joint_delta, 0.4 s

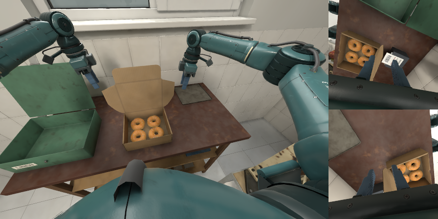R joints 98 37 -94 69 101 -88 -46, 577 -230 240, 2 13 -99, -98 21 1, 40. L joints 96 27 -81 60 93 -98 -44, 594 183 294, 3 -10 -99, 98 20 0, 40. Torso joints 485. Base. Head -13 45. Camera 109 -18 555, 69 -16 -71, -22 -97 0

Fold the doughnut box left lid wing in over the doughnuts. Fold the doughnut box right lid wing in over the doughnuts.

R512429497409514474365500 L464513499501490525368500 B500500500
